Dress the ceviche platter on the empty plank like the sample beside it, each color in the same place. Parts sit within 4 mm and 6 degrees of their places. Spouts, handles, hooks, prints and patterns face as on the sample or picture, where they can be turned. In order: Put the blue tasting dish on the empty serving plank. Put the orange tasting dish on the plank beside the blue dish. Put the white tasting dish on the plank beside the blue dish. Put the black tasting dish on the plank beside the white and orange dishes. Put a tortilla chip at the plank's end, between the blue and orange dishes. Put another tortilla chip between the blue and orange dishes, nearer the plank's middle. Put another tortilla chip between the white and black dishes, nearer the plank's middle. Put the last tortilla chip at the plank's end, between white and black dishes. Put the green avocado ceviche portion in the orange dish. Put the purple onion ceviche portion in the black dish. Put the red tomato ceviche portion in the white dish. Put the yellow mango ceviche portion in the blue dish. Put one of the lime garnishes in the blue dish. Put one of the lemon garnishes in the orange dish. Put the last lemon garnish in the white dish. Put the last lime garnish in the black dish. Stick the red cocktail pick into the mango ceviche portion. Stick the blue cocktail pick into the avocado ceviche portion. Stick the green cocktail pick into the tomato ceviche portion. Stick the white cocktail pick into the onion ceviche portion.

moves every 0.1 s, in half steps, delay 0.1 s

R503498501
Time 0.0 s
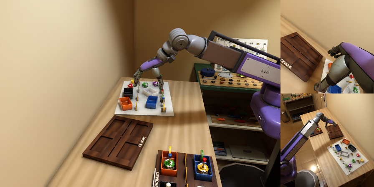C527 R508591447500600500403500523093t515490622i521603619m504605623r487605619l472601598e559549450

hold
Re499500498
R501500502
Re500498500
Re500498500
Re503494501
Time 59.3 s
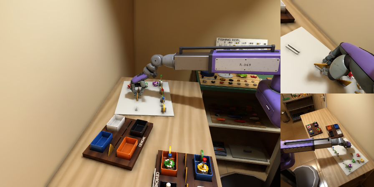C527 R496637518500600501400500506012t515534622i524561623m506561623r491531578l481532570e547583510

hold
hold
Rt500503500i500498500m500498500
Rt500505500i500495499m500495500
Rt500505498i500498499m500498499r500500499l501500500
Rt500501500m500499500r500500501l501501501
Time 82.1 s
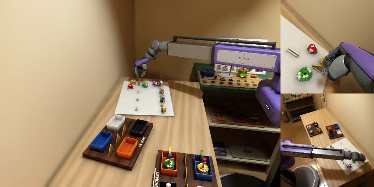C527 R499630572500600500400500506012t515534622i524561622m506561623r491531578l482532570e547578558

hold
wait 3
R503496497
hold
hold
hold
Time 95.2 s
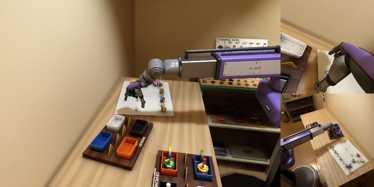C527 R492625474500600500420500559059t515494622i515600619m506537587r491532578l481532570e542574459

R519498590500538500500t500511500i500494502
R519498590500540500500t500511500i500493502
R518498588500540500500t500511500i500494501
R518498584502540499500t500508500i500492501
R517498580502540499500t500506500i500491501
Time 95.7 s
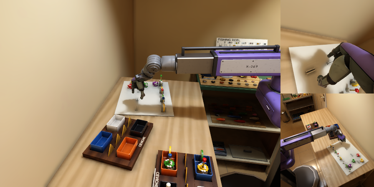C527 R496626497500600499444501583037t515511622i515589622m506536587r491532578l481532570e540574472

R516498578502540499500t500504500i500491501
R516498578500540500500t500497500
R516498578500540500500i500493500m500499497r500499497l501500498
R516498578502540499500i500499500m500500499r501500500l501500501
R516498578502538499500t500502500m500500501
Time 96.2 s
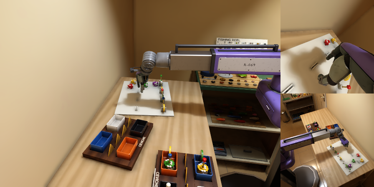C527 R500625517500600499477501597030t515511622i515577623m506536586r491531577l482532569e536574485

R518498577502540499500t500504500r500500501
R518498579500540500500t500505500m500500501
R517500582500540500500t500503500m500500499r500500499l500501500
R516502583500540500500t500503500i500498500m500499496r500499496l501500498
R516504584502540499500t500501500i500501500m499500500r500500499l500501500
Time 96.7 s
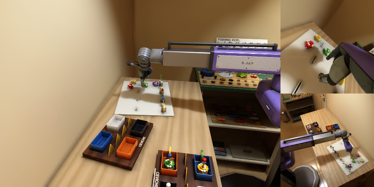C527 R504626538500600499513501599027t515516622i515579623m506536586r492532578l482532570e529574500

R520508587502538499500m500500501
R520514587502538499500t500503499i500499500m500499499r500499498l501500499
R517526582500536500500t500500499i500501500m500500501r500500501l500500501
R514534568500530500500t500501500r499500500
R509534542500518500500t500502500i500499500m500500498r500500498l501500499
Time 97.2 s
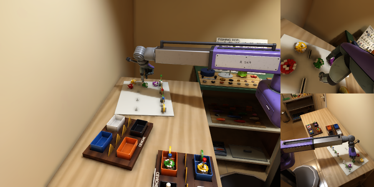C527 R508630559500600500545501589024t515518621i516579623m506536586r492531578l482532569e523577521

R505526517m501498496r500499496l501499497
R504514505502502499500l502499496
Rt499497501i499504500m500501503r500500502l500501503
R502498499500500500500i499501500l500501504
Rt500502500m500501502r500500501l500501503
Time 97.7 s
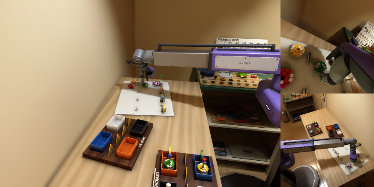C527 R509635563500600500550500586026t515517622i515580623m506536586r491531578l482532570e521583527

Ri500498500m500499497r500499497l501500498
Rm500498496r500499496l501499497
R502498499m500498496r500499496l501499496
Rt500496500i500504500m500502503r500501502l500501503
Ri500501500
R502498499t500500499m500502503r500501502
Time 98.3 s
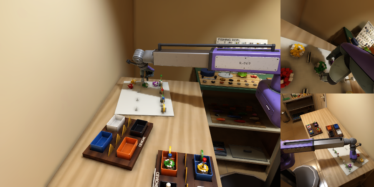C527 R509635563500600500550500586023t515519622i515580623m507535584r492531576l482531568e521583527

Rt500504499i500497500m500499498r500499497l501500499
Ri500498500m500498496r500499496l501499497
Rt500502500m500498496r500499496l501499496
R500502500t500504500i500496500m500498496r500499496l501499496
R497508499t500505500i500495500m500498496r500499496l501499496
R497514499m500499496r500499496l501500496
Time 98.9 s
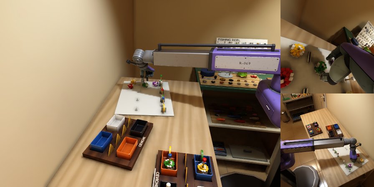C527 R509636563500600500550500586019t515522621i515577623m507534582r492530574l483531566e521583526

R500522500500498500500t500494501i500502500m500501505r500501503l499502507
R502522499t500499501i500497500m499503508r499502506l499502508
R502518499
R502510499t500504499i500492499m500502503l500501502
Rt500502500i500498500l501500501
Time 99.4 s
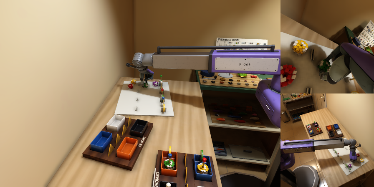C527 R508641563500600500550500587016t515523622i515572623m506535586r491531577l482532570e520587526

hold
Ri500499500
R503500501
Rt499503500
hold
R502498499i500498499
R502490495
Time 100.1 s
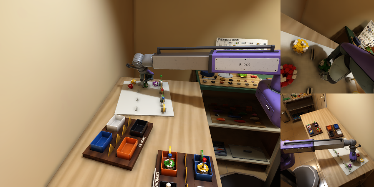C527 R508642563500600500550500587015t515523622i515572623m507536587r491531578l482532570e520588526

R501482487500496500500t500503499i500497499
R500478465500486500500
R499482442500474500500i500496500
R499486426501464502500t500504499
R501490426501462502500
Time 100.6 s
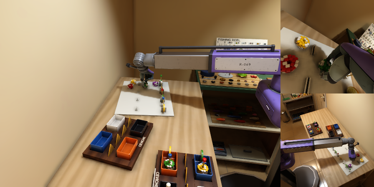C527 R508638556500600500541500591015t515524622i515571623m507536587r491531578l482532570e523585519

R500492428500462500500
R499494431500462500500
R500496433500460500500t501504499
R500498435498460501500i501495499
R501498436498462501500i501495500
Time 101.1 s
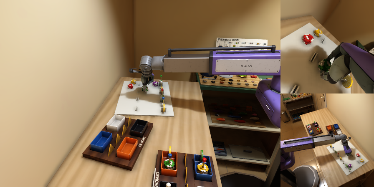C527 R507637537500600501507499600015t514524622i515571623m507536587r491531578l482532570e533584501

R501498436500462500500
R499498437500462500500
R499498437498462501500
R499498437498462501500
R501498436498460501500t500505499i500497499
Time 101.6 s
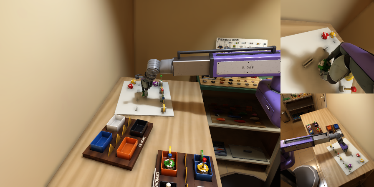C527 R507637520500600500472500596015t515524622i515570623m507536587r491531578l482532570e542584489

R500500435498460501500t501505499
R500500435501462502500i500496499
R499502431501462502500t501505499
R498502429498462501500
R500504428498462501500
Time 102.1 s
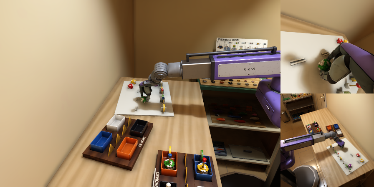C527 R506637503500600501441499581015t515524622i515571623m507536587r491531578l482532570e550584478

R500506433498466501500t500506499i501496500
R501510452498478501500
R501514471498488501500
R502512490
R501508497i500494500
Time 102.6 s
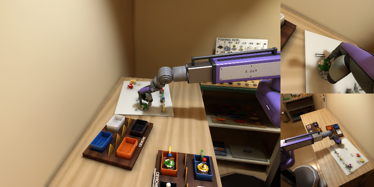C527 R506640489499600500423499564014t515525622i515572623m507536587r491531578l482532570e554586471

R501504502500500500500
R501502502t500503500i501496500
Rt500499500i501500500
R503500501t500495500i501504500
Rt500494499i500506499
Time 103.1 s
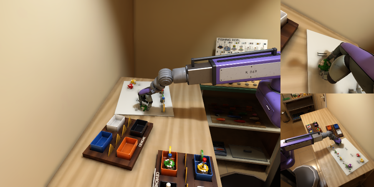C527 R505642488500600500423499563015t515524622i515571623m507536587r491531578l482532570e554587471

Rt500494499i500506499
Rt500496500
Ri499502500
hold
hold
hold
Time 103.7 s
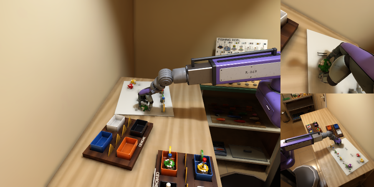C527 R506642488500600500423499563026t515517622i515579623m507536587r491531578l482532570e554587471

R501488502
R501478502
R503472501500506500500
R503476501500512500500
R502484499502524499500
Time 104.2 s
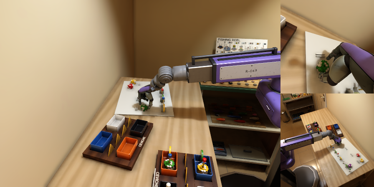C527 R506638488500600500424500566026t515517622i515579623m507536587r491531578l482532570e554584470

R500492500501534497500
R500496500501538497500
R501496502501538497500
R501496502502538499500
R501496502501540497500
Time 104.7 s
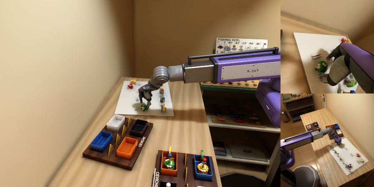C527 R506636488501600501447500585026t515517622i515579623m507536587r491531578l482532570e549583465

R501498502501540497500
R500498500501538497500
R502498499501538497500
R503496501499538498500
R501496502499538498500
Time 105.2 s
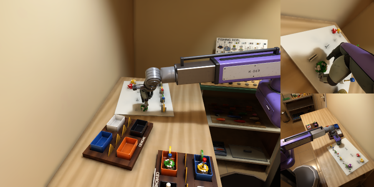C527 R506636488503600501480500598026t515517622i515579623m507536587r491531578l482532570e539583461

R501496502499538498500
R501496502500538496500
R501496502500538496500
R501496502499540498500
R501496502499538498500
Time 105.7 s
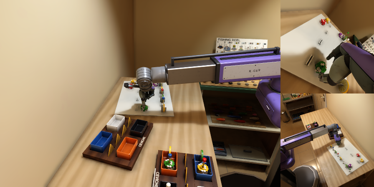C527 R505635488505600499515500599026t515517622i515579623m507536587r491531578l482532570e529582460

R503496501499538498500
R503496501498536496500
R503498503498536496500
R502498504499538498500
R503498503497536499500
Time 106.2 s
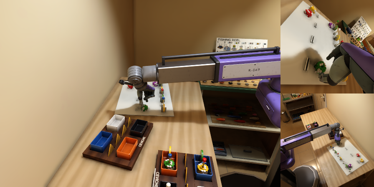C527 R506635488507600497547500588026t515517622i515578623m507536587r491531578l482532570e519582462

R503498501497534499500
R503500501499524498500
R503500501499512498500
R503500501
R503498501500502500500
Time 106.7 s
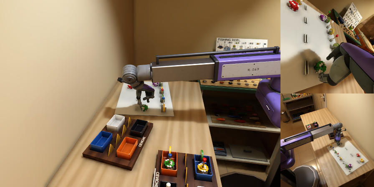C527 R506635488506600494565500576026t515517622i515578623m507536587r491531578l482532570e513582466

hold
hold
R499506503500496500500
R499514503498494501500
R499520503
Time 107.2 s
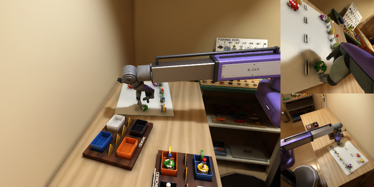C527 R505636488507600494564500577026t515517622i515578623m507536587r491531578l482532570e512583466

R501524502t500502500i500497500
R503520501t500505500i500494500
R503514501t500505500
R503506501t500504500i500496500
R503502501t500503500i500497500
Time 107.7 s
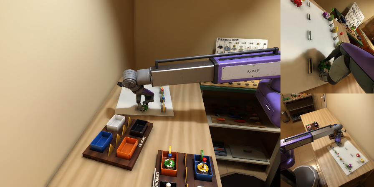C527 R505642488506600494563501577019t515521622i515573623m507536587r491531578l482532570e512587466

Rt500503500
Rt500503499i500497500m500500499l501500500
Rt500508498i501492499m500498496r500499496l501500497
Rl502499496
Rt500509498i501491499m500498496r500499496
R503492501t501509498m500498496r500499496l502500496
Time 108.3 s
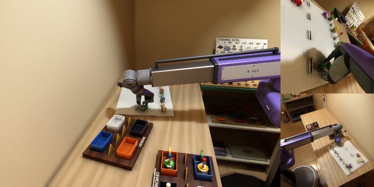C527 R505642488506600494563501577014t515524622i515570623m507535584r491531576l482531568e512588466

R503482501m500498496r500499496l501499496
R501464491500498500500m500499496r500499496l501499496
R495446474500492500500m500499496r500499496l501500496
R488440446500486500500m500499496r500499496l501500497
R484448417500478500500t501507499m500499496r500499496l501500497
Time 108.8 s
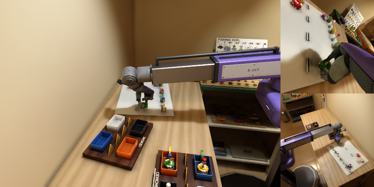C527 R505635486507600494562501579012t515524621i515570623m507533578r491529571l483530562e513582464

R481462399500474500500m500499496r500499496l500500498
R477476390500470500500
R477486390500470500500t501506499i501494499m500500498r500500497l500501500
R476492388500468500500t501505499i501496499m500501499r500501498l501501501
R476496388498468501500t500504499m500501501r500501499l501501503
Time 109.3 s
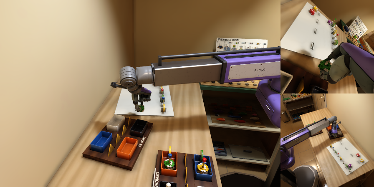C527 R499627461508600496542500591012t515524622i515570623m507532573r492528567l483530558e512575439

R476498388498468501500t500506498i500494499m500501502r500501500
R478496388498468501500t500508498i500492499m500501501r500501499l500500502
R478496388498468501500m500500498r500500497l501500500
R477498390498468501500m500500497r500500496l500500499
R476500388498470501500m500500497
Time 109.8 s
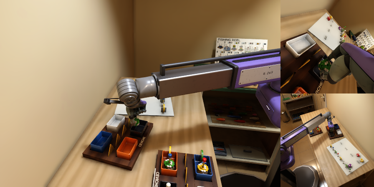C527 R493627431509600499514500599012t515524622i515570623m507533574r492530567l483531559e512575411

R481506399499476503500t501508498r500500497l500500499
R484516417499480503500
R491524447500488500500
R496526476
R500520496
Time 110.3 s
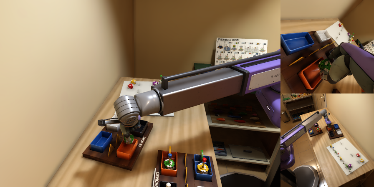C527 R488630408509600501494500600012t515524621i515570623m507533571r492529564l483531557e512578390

R503508503498500501500
hold
hold
hold
R501498502
hold
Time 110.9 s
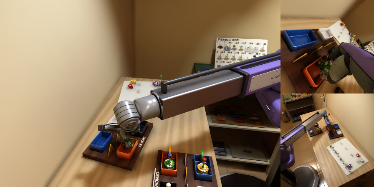C527 R487633407509600500493500600012t515524621i515570623m507533571r492529564l483531557e512580390

hold
R502498504
hold
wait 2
R500498500500496500500
R500502500500494500500
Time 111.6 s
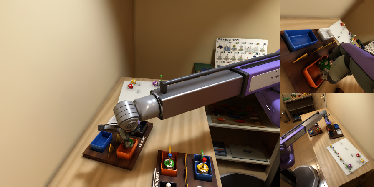C527 R487633407509600500493500600012t515524621i515570623m507533571r492529564l483531557e512580390

R502514499
R503524501
R503524501
R503516501t500505499i501494499m500500499
R503508501t500502500i500498500r500500499
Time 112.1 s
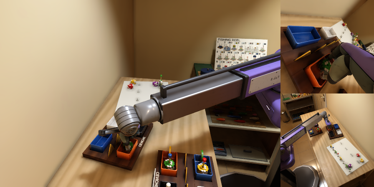C527 R487638407509600501491500600012t515524621i515570623m507533571r492529564l483531557e512584390

R501502502t500499500i500501500m500500501r500499500
R501500502m500500501r499500500
Rt500499500i500501500r500501500
Rt500499500i500501500r500501500
R503496501t500499500i500501500
Rr500500499
hold
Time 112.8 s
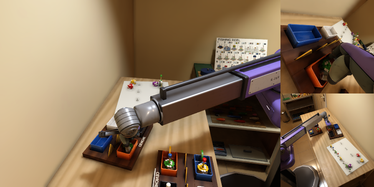C527 R487639407509600501491500600016t515522622i515573623m507533571r492529565l483531557e512586390

Rt500499500i500501500m500500505r500500503l500500502
Rt500498500m500501505r499502505l500500509
Ri500502500m499502511r499501506l500500506
Rm499502507r499501506l500501509
Rm499502505
Rm500501503r500501503l500501506
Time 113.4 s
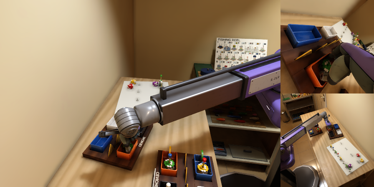C527 R487639407509600501491500600019t515520622i515575623m506534581r492531572l482531564e512586390

Rm500501503r500501503l500501502
R503490501m500501503r500500502l500501502
R503480501m500501503l500501502
R503462501t500496500i500503500r500500501
R502440504m500501502r500500501
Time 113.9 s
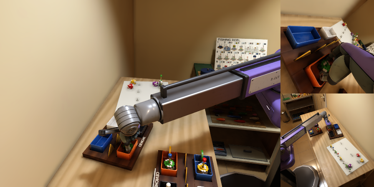C527 R487636407509600501491500600021t515520622i515575623m506536585r492531577l482532569e512584390

R507440527500498500500i500503500
R518460568500496500500m500500501
R529482603500496500500
R531492613500494500500
R530496616500494500500
